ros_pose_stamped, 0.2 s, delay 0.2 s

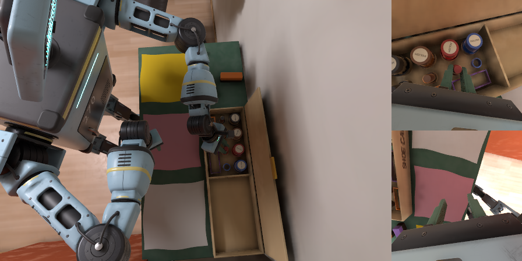R 292 -115 157, 6 -7 -100, -74 -67 0, 50. L 561 -19 63, 54 -11 -83, -20 -98 0, 19. Base. Camera 491 -236 1039, -6 26 -96, 97 23 0
right_pose: {position: {x: 0.2924, y: -0.1151, z: 0.1570}, orientation: {x: 0.914, y: -0.404, z: 0.040, w: 0.020}}
right_gripper: {position: 0.0499}
left_pose: {position: {x: 0.5614, y: -0.0195, z: 0.0635}, orientation: {x: 0.953, y: -0.097, z: 0.286, w: 0.029}}
left_gripper: {position: 0.0185}
base: {forward: 0.0000, left: 0.0000, turn_left: 0.000}

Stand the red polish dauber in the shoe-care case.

left_pose: {position: {x: 0.5625, y: -0.0195, z: 0.0497}, orientation: {x: 0.953, y: -0.097, z: 0.286, w: 0.029}}
left_gripper: {position: 0.0091}
base: {forward: 0.0000, left: -0.0001, turn_left: 0.000}
